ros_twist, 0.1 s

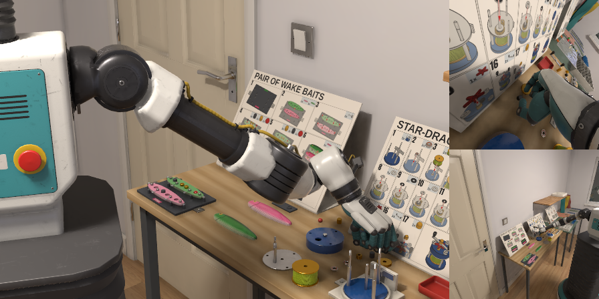R 171 -730 16, 0 0 -100, -74 -68 0, 8, tips 17 31 106, 18 63 107, 7 43 74, -10 41 66, -21 39 60. Base. Camera -1116 -117 837, 91 -19 -38, -22 -98 -2

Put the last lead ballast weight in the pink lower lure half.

twist: {linear: {x: 0.005, y: 0.005, z: -0.026}, angular: {x: 0.01, y: -0.01, z: 0.04}}
gripper: {position: 0.008}
thumb: {thumb_x: 0.000, thumb_y: 0.000, thumb_z: 0.000}
index: {index_x: 0.000, index_y: 0.000, index_z: 0.000}
middle: {middle_x: 0.000, middle_y: 0.000, middle_z: 0.000}
ring: {ring_x: 0.000, ring_y: 0.000, ring_z: 0.000}
little: {little_x: 0.000, little_y: 0.000, little_z: 0.000}
cmd_vel: {linear: {x: 0.000, y: 0.000}, angular: {z: 0.00}}
